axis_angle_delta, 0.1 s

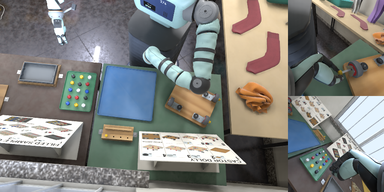R 473 -297 212, 14 9 -99, 81 57 17, 0, tips 9 36 102, 19 38 104, 2 42 106. L 254 228 44, 31 75 -58, 87 3 50, 3, tips 14 -27 104, 13 -48 105, 6 -37 55. Base. Camera 779 283 1065, -31 -12 -94, -52 85 6

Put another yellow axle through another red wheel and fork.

right thumb: 0.0 0.0 0.0; index: 0.0 -0.1 0.0; middle: 0.1 -0.1 -0.1
left position: 0.0 0.5 0.0; rotation: 0.71 0.13 0.69 0.6; gripper: 0.0; thumb: 0.1 -0.4 -0.1; index: 0.1 0.5 -0.1; middle: 0.0 0.0 0.0
base: 0.0 0.0 0.0
